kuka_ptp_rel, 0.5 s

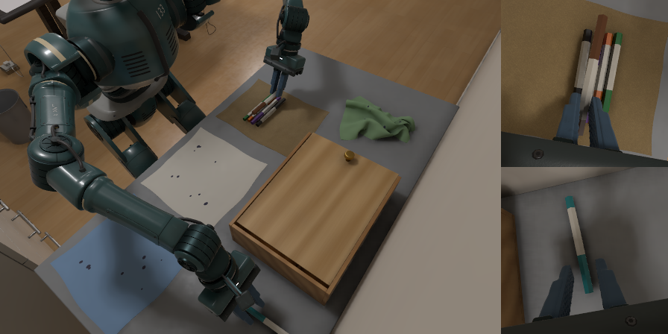R joints 99 33 -119 49 -74 50 12, 706 -337 44, 46 2 -89, 4 -100 -1, 28. L joints 96 66 -97 118 -73 72 -45, 389 202 60, -3 -37 -93, -100 7 0, 12. Torso joints 258. Base. Camera 835 -440 739, -40 44 -80, 79 61 -6

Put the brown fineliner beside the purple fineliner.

R: PTP_REL {A1 -1.96, A2 -0.46, A3 0.21, A4 -0.74, A5 -0.14, A6 -1.61, A7 -0.55}
L: PTP_REL {A1 -2.50, A2 -0.16, A3 -1.07, A4 -0.22, A5 -2.35, A6 -2.51, A7 -0.11}
L: GRIP(8.7)
